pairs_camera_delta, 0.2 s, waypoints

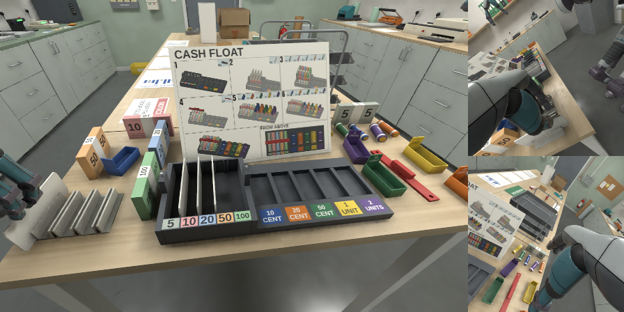R 437 -231 305, 0 78 62, -12 -62 78, 119, tips 21 -14 152, 30 130 154, 6 130 155. L -369 84 331, 7 77 63, -99 13 -5, 13, tips 21 -41 153, 30 -75 155, 6 -75 155. Base. Head -7 39. Camera 368, 0 -78 -62

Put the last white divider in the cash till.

R: position x=+0 y=+0 z=+1 rotation rx=-0.1 ry=+0.1 rz=-0.1 | L: position x=-6 y=+5 z=+3 rotation rx=-0.4 ry=-0.3 rz=+0.4 grip=+1 thumb thumb_x=+0 thumb_y=+1 thumb_z=+0 middle middle_x=+0 middle_y=-1 middle_z=+0 | base forward=+0 left=+0 turn_left=-0.1
